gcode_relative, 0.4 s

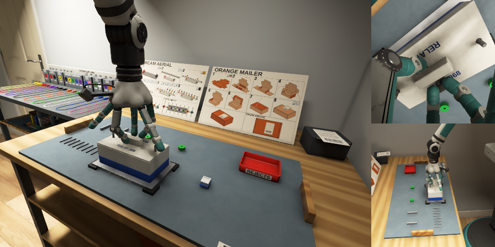R 560 -18 114, 0 0 -100, 98 -21 0, 30, tips 0 -26 145, 113 -36 129, 12 17 146, -13 17 146, -112 -36 130. Base. Camera 166 -254 338, 90 21 -38, 25 -97 5

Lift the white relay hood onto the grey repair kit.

G91 G1 X-0.7 Y-0.1 Z-8.7 A0.0 B0.0 C0.0 S21.2
M100 (thumb) 0.0 2.1 1.0
M100 (index) -0.4 -0.3 -0.1
M100 (middle) 0.0 0.5 0.8
M100 (ring) -0.5 0.5 1.2
M100 (little) 1.0 0.7 0.5
